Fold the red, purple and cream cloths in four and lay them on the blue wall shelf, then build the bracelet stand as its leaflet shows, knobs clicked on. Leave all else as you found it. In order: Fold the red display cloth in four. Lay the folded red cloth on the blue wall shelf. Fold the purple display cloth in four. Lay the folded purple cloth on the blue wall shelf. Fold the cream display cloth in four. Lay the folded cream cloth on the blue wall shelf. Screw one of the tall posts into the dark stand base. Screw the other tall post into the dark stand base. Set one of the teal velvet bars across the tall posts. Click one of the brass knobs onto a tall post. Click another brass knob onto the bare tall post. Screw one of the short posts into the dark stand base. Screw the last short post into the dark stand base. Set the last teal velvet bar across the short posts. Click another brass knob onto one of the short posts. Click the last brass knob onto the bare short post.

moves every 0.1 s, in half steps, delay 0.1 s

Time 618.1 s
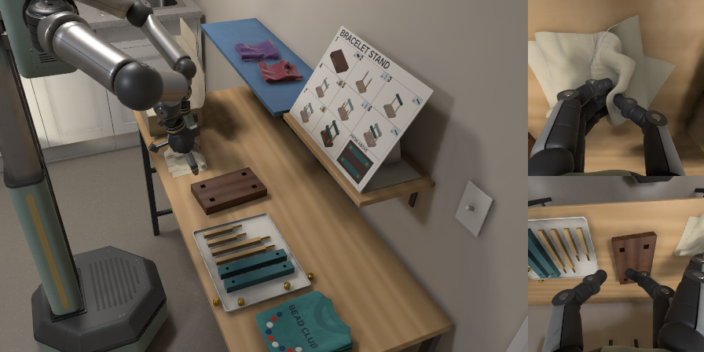C538 R450725551523597510460500592026t500477645i523602630m500521646r477603629e437619478 L430767641500600500473500596000t500506643i523486647m500488647r477486646e388657689

Lt500516501i500492500m500489500r500492500
Lt500506500m500494500
Li500496500
hold
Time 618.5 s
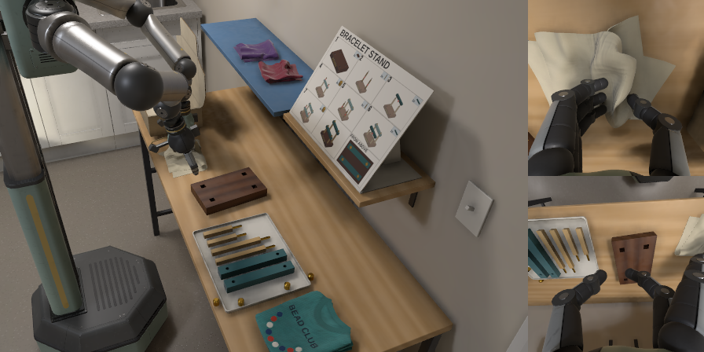C538 R450725551523597510460500592026t500477645i523602630m500521646r477603629e437619478 L430767641500600500473500596031t500526645i523479647m500477646r477479647e388657689

L499496501r500499500
Lt500499500
hold
L497498500
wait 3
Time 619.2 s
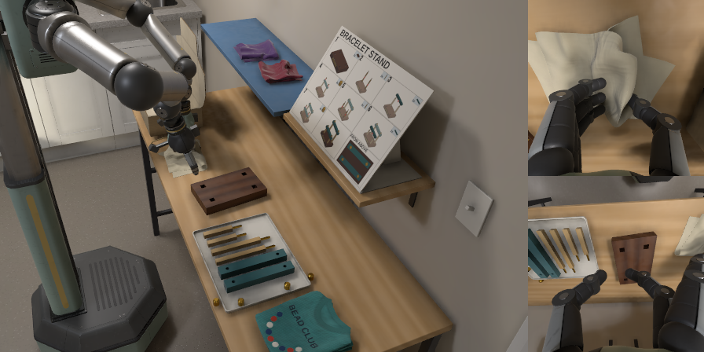C538 R450725551523597510460500592026t500477645i523602630m500521646r477603629e437619478 L430766641500600500473500596030t500525645i523477647m500477646r477477647e388657689

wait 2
L497494500
L497488500
L499482501
L499474501
L496466502
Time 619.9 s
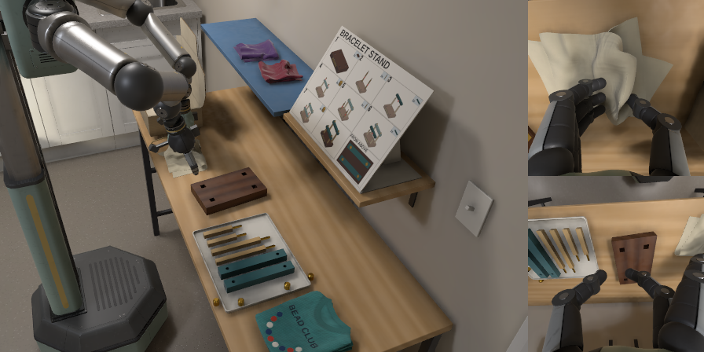C538 R450725551523597510460500592026t500477645i523602630m500521646r477603629e437619478 L430764641500600500473500596030t500525645i523477647m500477646r477477647e388656690

L496462502
L494462500
L494464500500502500500
L492470500501512501500
